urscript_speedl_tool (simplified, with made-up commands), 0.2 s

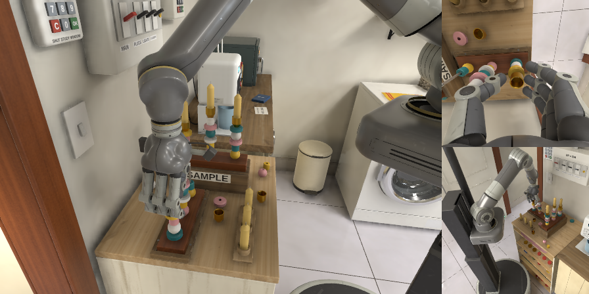R -104 420 503, 0 100 0, -27 0 -96, 36, tips 0 -31 176, 30 28 178, 0 29 178, -30 28 178. Base. Camera 564, 1 48 87, 100 -2 0

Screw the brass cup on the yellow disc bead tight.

speedl(in_tool([-0.002, 0.001, 0.000, 0.00, -0.01, -2.01]), a=5)
rq_move(195)
set_thumb([0.000, 0.000, 0.000])
set_index([0.000, 0.000, 0.000])
set_middle([0.000, 0.000, 0.000])
set_ring([0.000, 0.000, 0.000])
set_base([0.000, 0.000, 0.00])
